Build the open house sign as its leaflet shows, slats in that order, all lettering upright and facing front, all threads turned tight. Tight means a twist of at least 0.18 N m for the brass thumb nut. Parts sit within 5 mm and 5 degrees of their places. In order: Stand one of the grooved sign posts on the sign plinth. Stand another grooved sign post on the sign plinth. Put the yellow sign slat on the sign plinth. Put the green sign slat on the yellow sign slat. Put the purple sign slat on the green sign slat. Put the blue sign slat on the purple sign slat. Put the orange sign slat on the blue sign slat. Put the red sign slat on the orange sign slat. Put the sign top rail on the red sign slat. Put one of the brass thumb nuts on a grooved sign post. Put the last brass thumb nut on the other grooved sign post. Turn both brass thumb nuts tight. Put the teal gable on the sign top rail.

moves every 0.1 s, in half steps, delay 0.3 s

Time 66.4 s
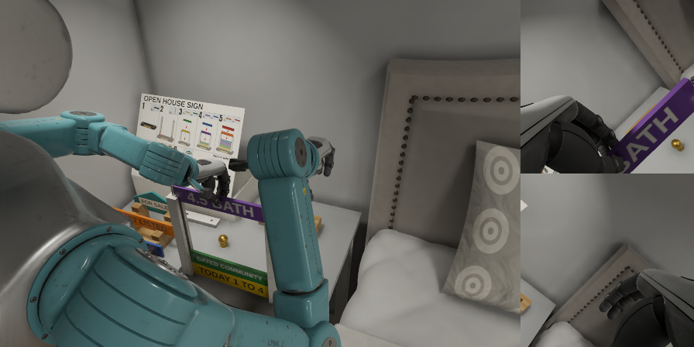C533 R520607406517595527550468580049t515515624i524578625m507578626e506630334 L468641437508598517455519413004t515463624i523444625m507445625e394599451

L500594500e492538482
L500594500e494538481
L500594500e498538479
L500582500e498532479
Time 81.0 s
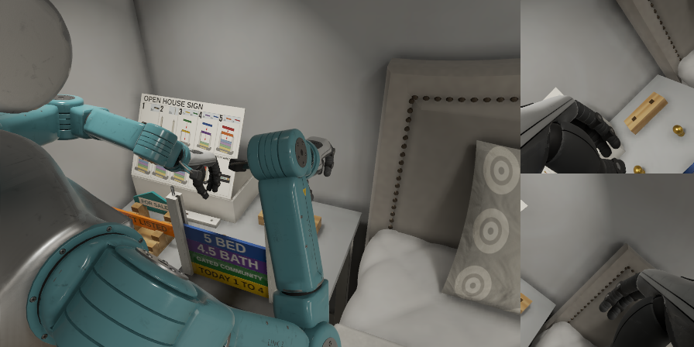C533 R520607406517595527550468580049t515515624i524578625m507578626e506630334 L457636450504600506454507411012t515467625i524440625m507439625e375587458

L422542568498498501500
L424558561
L423566554
L423570550500498500500
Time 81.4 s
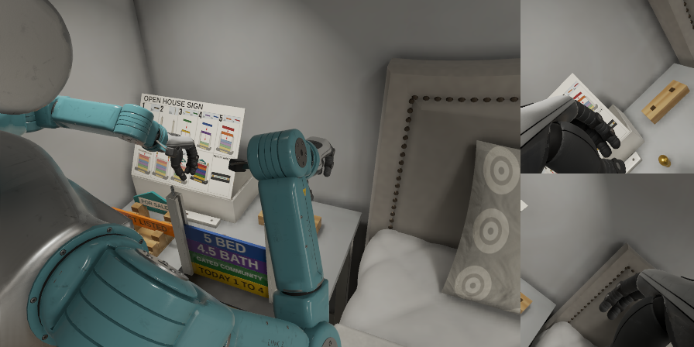C533 R520607406517595527550468580049t515515624i524578625m507578626e506630334 L443637465502600505455506411012t515467625i524440625m507439625e359584457

L423570550
L425570549
L426570551
L426570551
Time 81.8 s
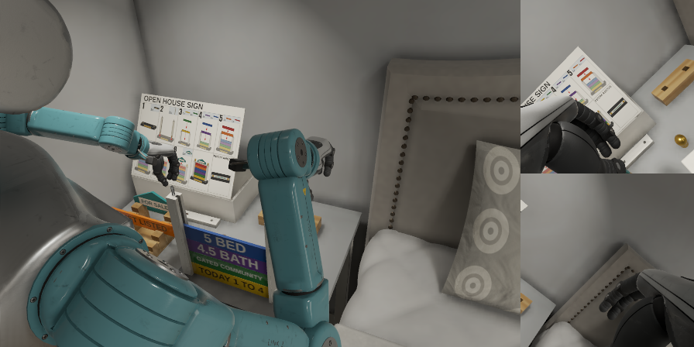C533 R520607406517595527550468580049t515515624i524578625m507578626e506630334 L425652478502600504456505410012t515467625i524440625m507439625e340586451

L425570549
L425570549498500501500e488502492
L427572548
L442574542500498500500
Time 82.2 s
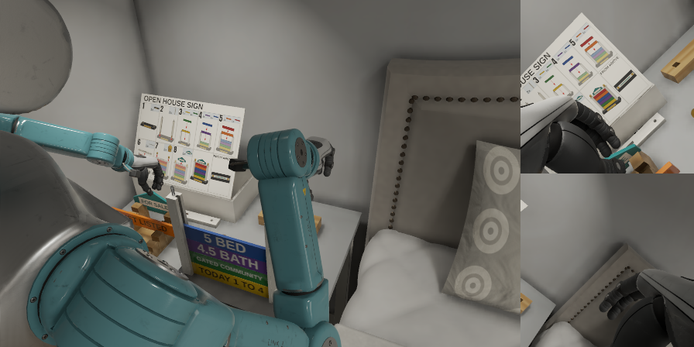C533 R520607406517595527550468580049t515515624i524578625m507578626e506630334 L409667489502600504456504410012t515467625i524440625m507439625e334587447

L458578529
L478576514
L493568503
L500542500
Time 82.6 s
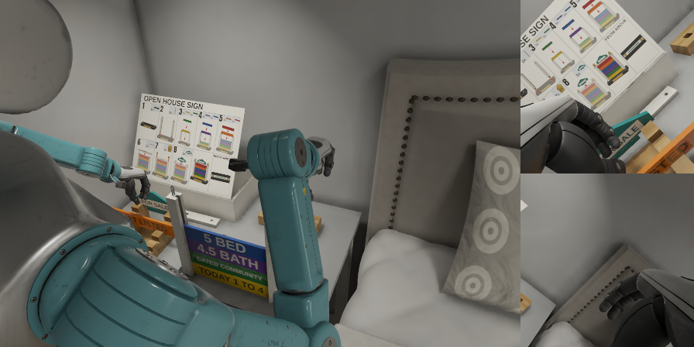C533 R520607406517595527550468580049t515515624i524578625m507578626e506630334 L396680497501600503457503410012t515467625i524440625m507439625e334589446

L500516500
hold
hold
hold
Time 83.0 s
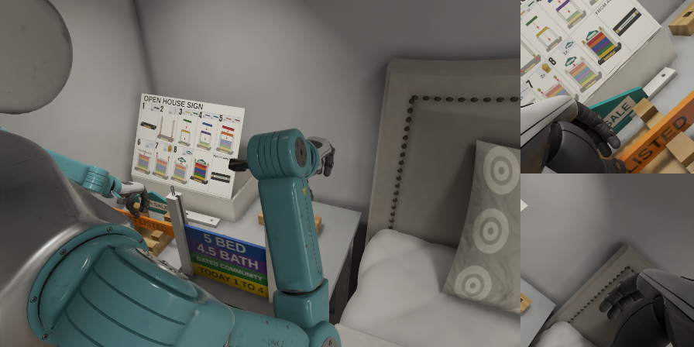C533 R520607406517595527550468580049t515515624i524578625m507578626e506630334 L393694499501600503457503410012t515467625i524440625m507439625e338597446

L500510500
L500520500
L500524500
L500520500
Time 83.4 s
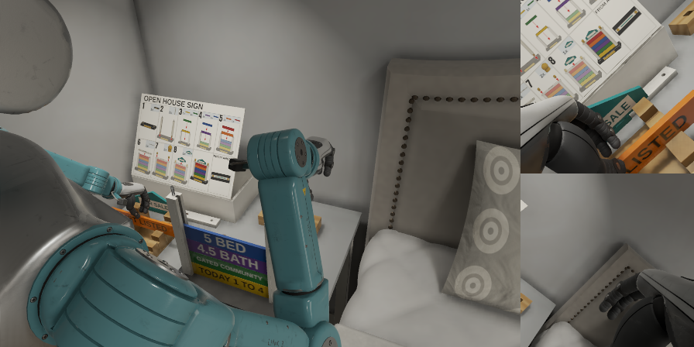C533 R520607406517595527550468580049t515515624i524578625m507578626e506630334 L393694499501600503457504410012t515467625i524440625m507439625e338597446

L502514499
hold
L500500500
Lt500496500i500502500m500503500
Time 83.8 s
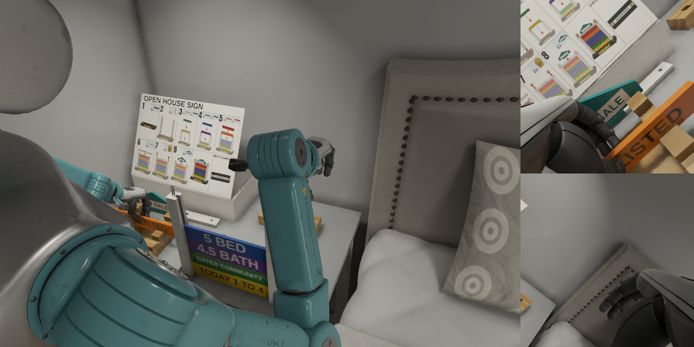C533 R520607406517595527550468580049t515515624i524578625m507578626e506630334 L393699499501600503457504410012t515467625i524440625m507439625e341600446

Lt500494500i500504500m500505500
Lm500505500
Lt500494500i500504500m500505500
Lt500498499i500501500m500501499
Lt501492497i499502499m499503498
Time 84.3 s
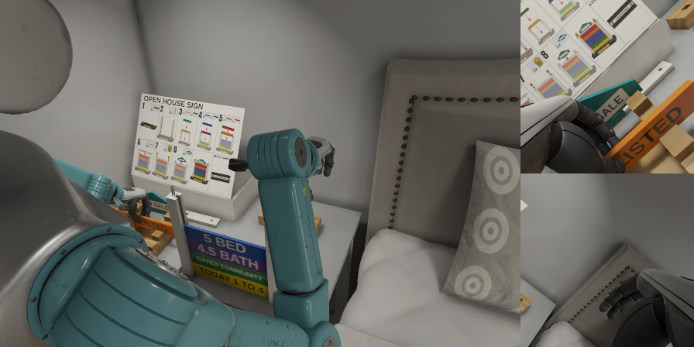C533 R520607406517595527550468580049t515515624i524578625m507578626e506630334 L393699499501600503457504410006t515464625i524442625m507442626e341600446

Lt501487495i499504498m499506497
Lt502484494i498506497m499508496
L500496500
L500476500
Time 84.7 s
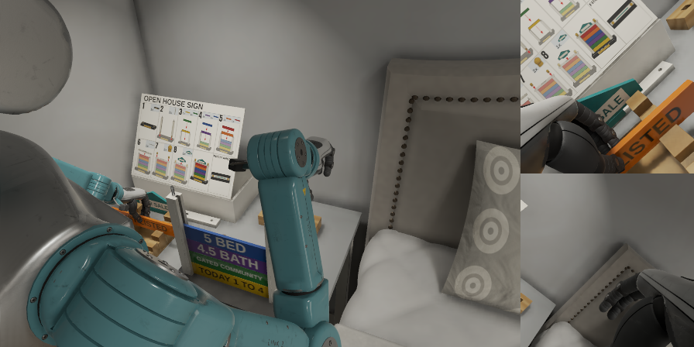C533 R520607406517595527550468580049t515515624i524578625m507578626e506630334 L393699499501600503457504410005t515463625i524443625m507443626e341600446

L501450502t501486495i499506498
L501426502
L500416500e468442502
L499444498
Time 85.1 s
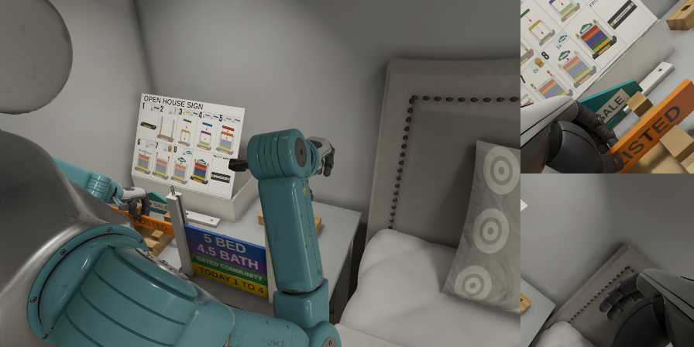C533 R520607406517595527550468580049t515515624i524578625m507578626e506630334 L393697499501600503457504410003t515461624i523443625m506443625e340599446

L499480498
hold
hold
L531470480
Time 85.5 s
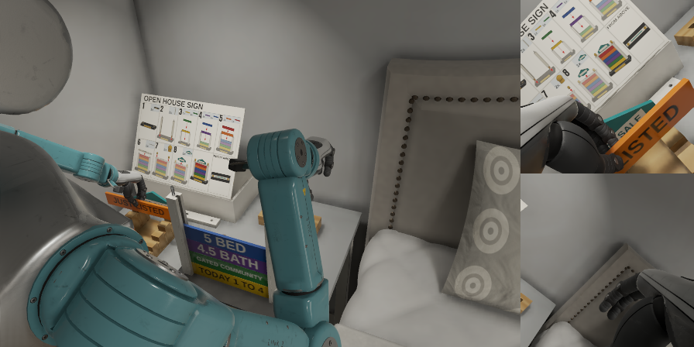C533 R520607406517595527550468580049t515515624i524578625m507578626e506630334 L393683499501600504457504410003t515461624i524443625m506444625e334589446

L561440459
L575426447502502499500
L575428447
L575428447
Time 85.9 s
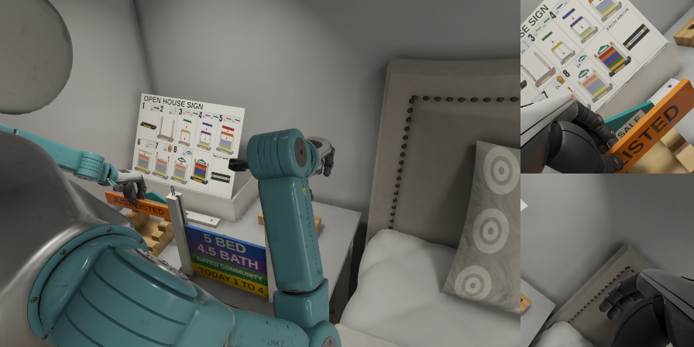C533 R519607406517595527550468580049t515515624i524578625m507578626e506630334 L395681498501600503457504410003t515461624i524443625m506444625e334589446

L576428448
L573430447e532494519
L575430447499502498500e540492522
L575430447e550494525
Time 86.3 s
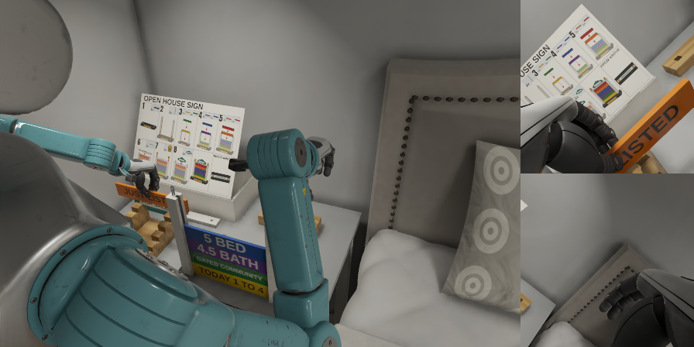C533 R520607406517595527550468580049t515515624i524578625m507578626e506630334 L411665487502600504456505410003t515461624i524443625m506444625e335586447

L574428449500502500500
L574428449
L575428447
L575430447
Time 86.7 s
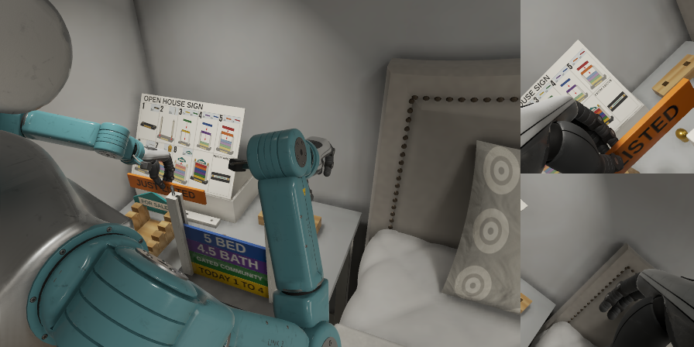C533 R520607406517595527550468580049t515515624i524578625m507578626e506630334 L429648474503600504456505410003t515461624i524443625m506444625e346585453

L575432447e587486520
L575438440502502499500e595482514
L574448429e603488507
L572464418e608496498
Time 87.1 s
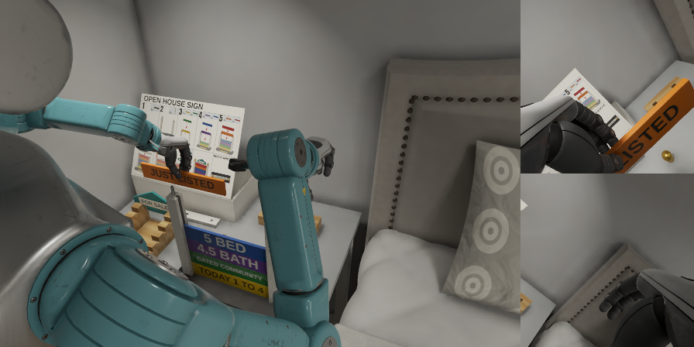C533 R520607406517595527550468580049t515515624i524578625m507578626e506630334 L445633463503600504455505411003t515461624i524443625m506444625e363583458

L566478414e606498490
L555500425e590506486
L542514441500502500500
L523514466
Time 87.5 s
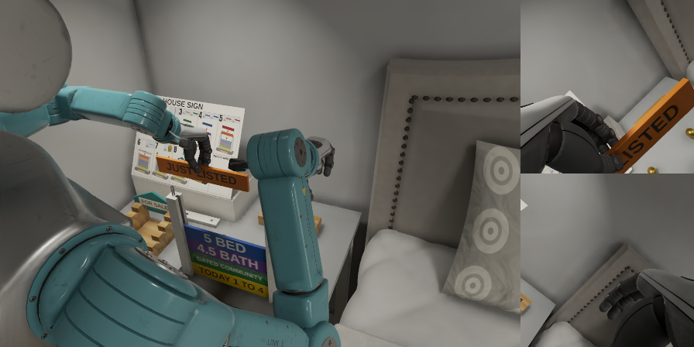C533 R520607406517595527550468580049t515515624i524578625m507578626e506630334 L460624447503600505455506411003t515461624i524443625m506444625e386582458

hold
L500502500499500498500
L500500500
hold
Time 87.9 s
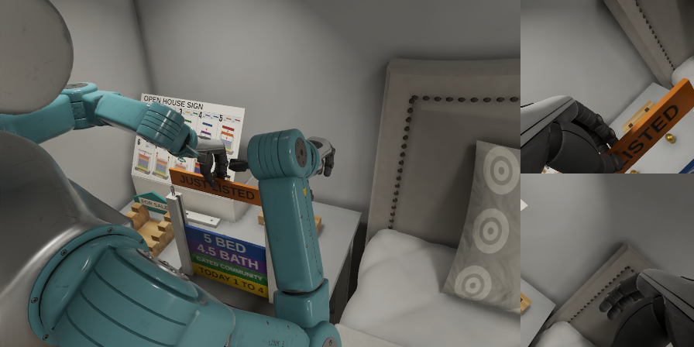C533 R520607406517595527550468580049t515515624i524578625m507578626e506630334 L467625437503600505454506411003t515461624i524443625m506444625e395584456

L500508500t500486495
L501520502
L502532504
L503540501
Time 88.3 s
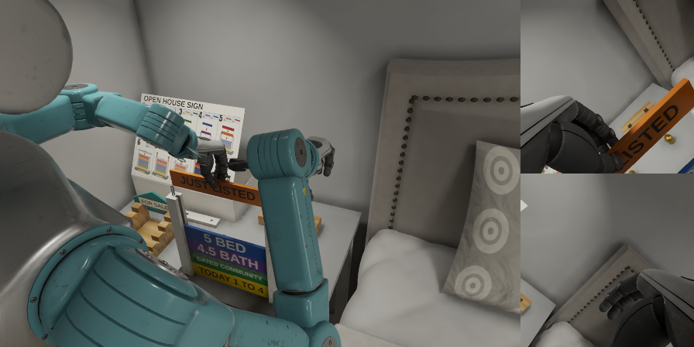C533 R520607406517595527550468580049t515515624i524578625m507578626e506630334 L467625437504600505454506411003t515461624i524443625m506444625e395584455

L502538499
L500532500
L500518500
hold
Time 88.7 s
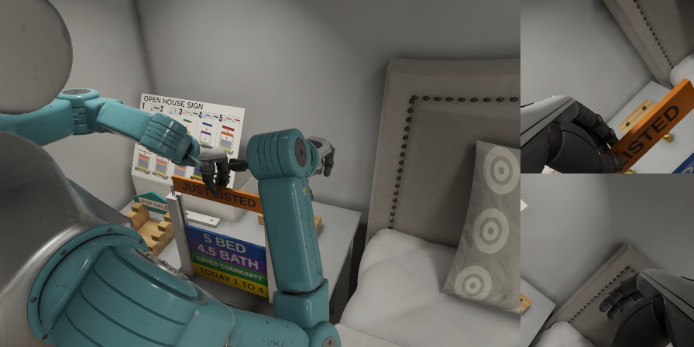C533 R520607406517595527550468580049t515515624i524578625m507578626e506630334 L468633437503600505454506411003t515461624i524443625m506444625e394588455

L500502500
hold
hold
L500536500e498510496
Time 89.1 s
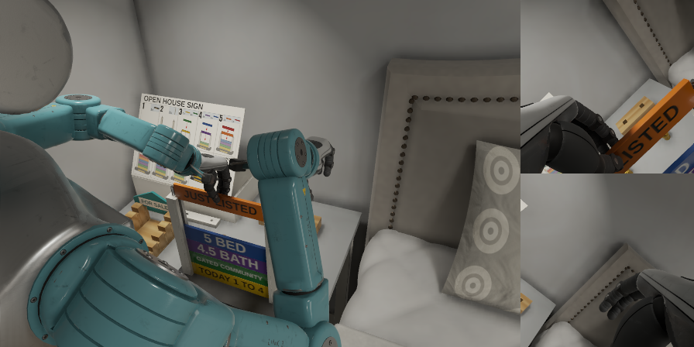C533 R520607406517595527550468580049t515515624i524578625m507578626e506630334 L468636437504600505454506411003t515461624i524443625m506444625e394590454

L500572500e497528493
L500586500e495540489
L500582500e496540486
L500562500e497530488
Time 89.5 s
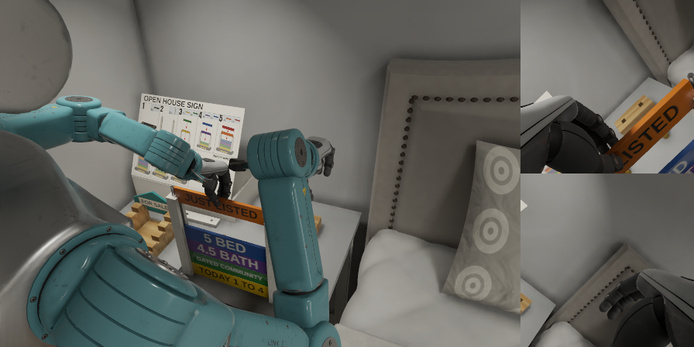C533 R520607406517595527550468580049t515515624i524578625m507578626e506630334 L468643437503600505454506411003t515461624i524443625m506444625e394592454

L500540500t500490497i499505499m500505498e499520492
L500520500t500497499i500502499m500502499e499508498
Lt500501500i500499500m500499500
Lt500501500i500498500
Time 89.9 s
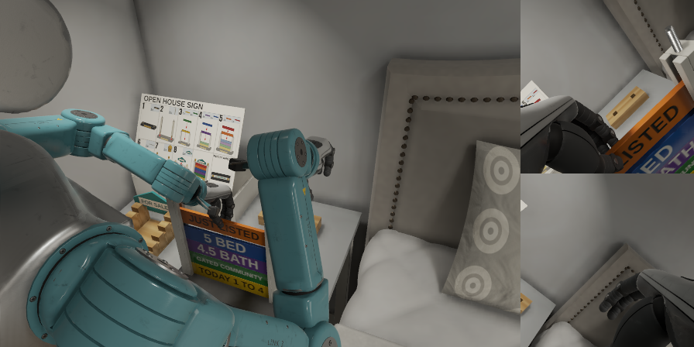C533 R520607406517595527550468580049t515515624i524578625m507578626e506630334 L468657437503600505454506411003t515462624i524443625m506444625e393599451

Lt500501500i500498500m500498500
Lt500502500i500497500m500497500
Lm500497500
Li500499500
Lt500502500
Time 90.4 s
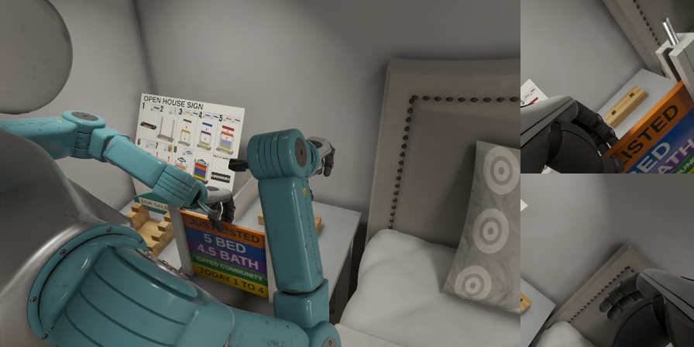C533 R520607406517595527550468580049t515515624i524578625m507578626e506630334 L468658437504600505454506411007t515464625i524441625m507442625e393599452

hold
hold
L500454500
L498412505
L491418534504500498500
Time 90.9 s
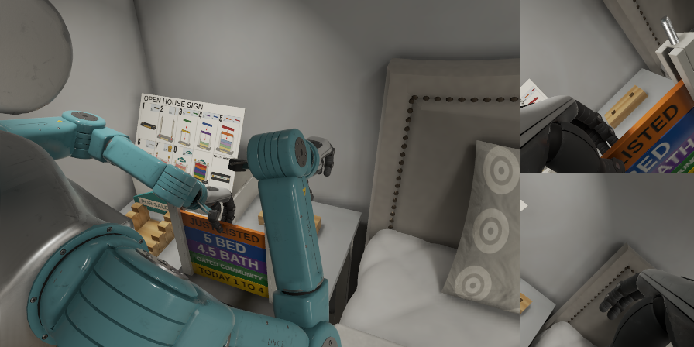C533 R520607406517595527550468580049t515515624i524578625m507578626e506630334 L468658437503600505454506411012t514466625i524439625m507439625e393599452

L481452567508498499500e459462522
L474482592511498495500e441470520
L472504603513498495500
L466516604513498495500
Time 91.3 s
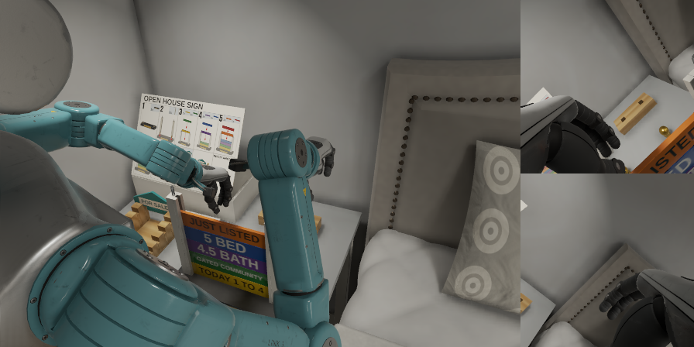C533 R520607406517595527550468580049t515515624i524578625m507578626e506630334 L466644442504600507454508412012t514467625i524440625m507439625e391593454

L457522599511498495500
L440532584510498493500
L423542565508498494500e415502495
L410550538507500497500e415502488
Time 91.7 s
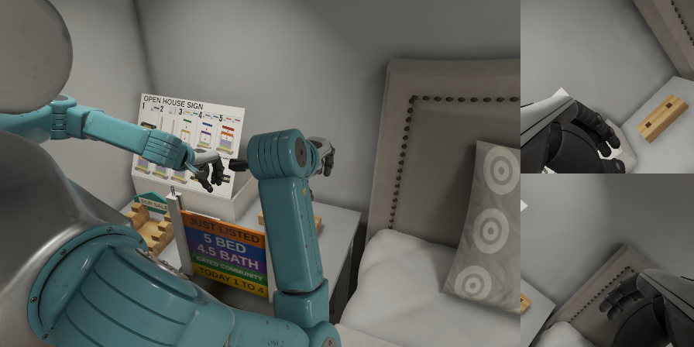C533 R520607406517595527550468580049t515515624i524578625m507578626e506630334 L459645466508598516456518412012t514467625i524440625m507439625e374590457

L405554516507500497500e414506482
L403558502e419508478
L402558498504498498500
L402558498504498498500
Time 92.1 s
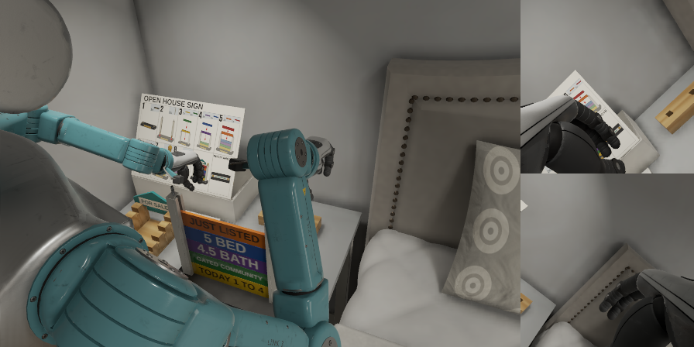C533 R520607406517595527550468580049t515515624i524578625m507578626e506630334 L441655476511597522457525413012t514467625i524440625m507439625e356591455

L402558498504500498500
L402558498504500498500
L402558498
L403558497504500498500
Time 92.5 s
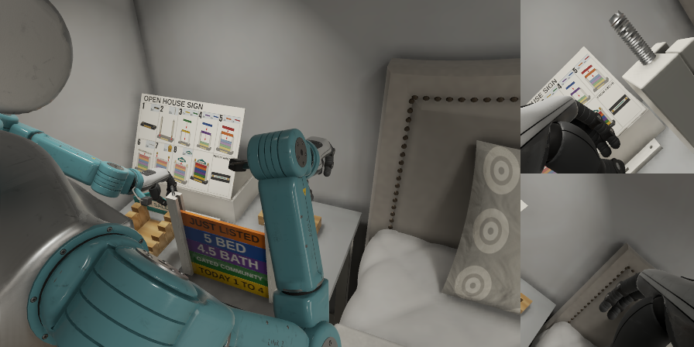C533 R520607406517595527550468580049t515515624i524578625m507578626e506630334 L420667475512596525458528414012t514467625i524440625m507439625e340592449

L403558497
L401558496504498498500
L405558497504498498500
L421564499e497514493
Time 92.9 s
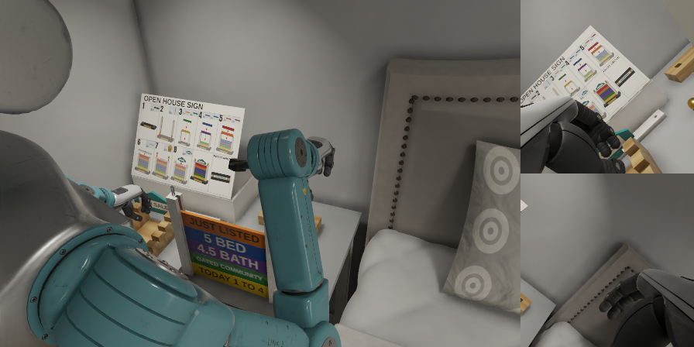C533 R520607406517595527550468580049t515515624i524578625m507578626e506630334 L399680475513595527458530414012t514467625i524440625m507439625e330591443

L444570500502500499500e513528499
L470572502e527544502
L488570498e531548502
L499544498
